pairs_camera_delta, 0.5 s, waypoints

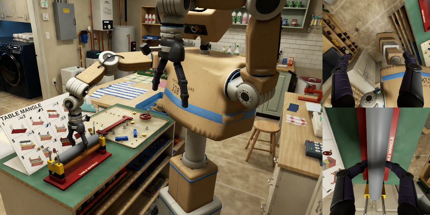R -396 192 1105, -5 92 38, 88 22 -42, 36, tips 0 -26 145, 0 27 146. L 21 -39 640, -4 92 38, -53 -34 78, 126, tips 0 75 146, 0 -74 147. Base. Camera 725, 4 -93 -38

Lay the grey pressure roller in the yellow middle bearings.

R: position x=+0 y=+2 z=+1 grip=+48 thumb thumb_x=+0 thumb_y=-26 thumb_z=+0 index index_x=+0 index_y=+25 index_z=+0 | L: position x=-1 y=+0 z=+0 rotation rx=+0.0 ry=+0.0 rz=-0.1
